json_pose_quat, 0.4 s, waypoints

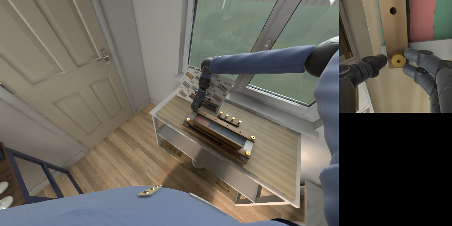R 802 -63 832, 0 1 -100, -83 55 0, 27, tips 0 -26 177, 15 24 178, -15 24 178. Base. Camera 133 14 1514, 63 15 -76, 23 -97 0
{"arm": {"position": [0.802, -0.063, 0.832], "rotation": [0.001, -0.472, 0.881, 0.003], "gripper": 0.027, "thumb": [0.000, -0.026, 0.177], "index": [0.015, 0.024, 0.178], "middle": [-0.015, 0.024, 0.178]}, "base": [0.000, 0.000, 0.000]}

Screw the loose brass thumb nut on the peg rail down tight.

{"arm": {"position": [0.802, -0.059, 0.833], "rotation": [0.001, -0.767, 0.642, 0.004]}}
